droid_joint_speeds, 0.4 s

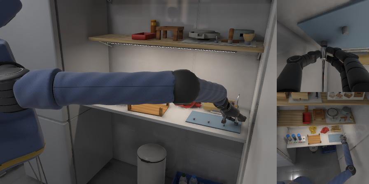R joints 95 44 -117 66 -23 -11 24, 1173 -503 55, 79 -3 -62, 2 100 -2, 12, tips 0 -17 175, 15 19 177, -15 17 177. Torso joints 622. Base. Camera -46 -1044 652, 60 73 -34, 77 -64 0

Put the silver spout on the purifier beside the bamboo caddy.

[0.07, 0.02, 0.04, 0.04, -0.09, 0.00, 0.00, 1.00, 0.000, 0.000, 0.000, 0.000, 0.000, 0.000, 0.000, 0.000, 0.000, 0.000, 0.000, 0.000, 0.000]
